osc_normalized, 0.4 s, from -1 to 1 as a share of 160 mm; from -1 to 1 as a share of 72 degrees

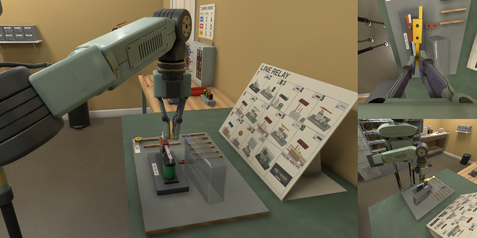R 649 77 1003, 0 1 -100, 99 17 0, 7. Base. Camera 696 -510 1266, -5 93 -37, 100 5 1

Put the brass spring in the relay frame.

[-0.045, -0.011, -0.060, 0.001, -0.003, 0.066, 1.00, 0.000, 0.000, 0.000]
